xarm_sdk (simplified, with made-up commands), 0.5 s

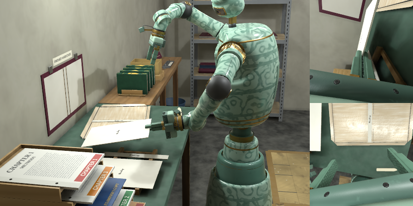R 463 58 339, 28 12 -95, 38 -93 0, 110. L 407 402 110, 98 15 -15, -15 -2 -99, 1. Base. Camera 34 1959 749, 20 -93 -31, -98 -20 -3
right.set_servo_cartesian([463.0, 57.7, 339.4, -179.7, -17.7, 22.2])
right.set_gripper_position(850)
left.set_servo_cartesian([406.9, 401.6, 110.5, -98.6, -0.1, -81.3])
left.set_gripper_position(11)
base.move(0.0, 0.0, 0.0)

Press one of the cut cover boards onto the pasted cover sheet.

right.set_servo_cartesian([462.9, 57.7, 339.5, -179.7, -17.7, 22.2])
left.set_servo_cartesian([439.6, 282.2, 102.9, -100.3, 0.2, -80.2])
left.set_gripper_position(2)
base.move(0.1, 0.2, 0.0)
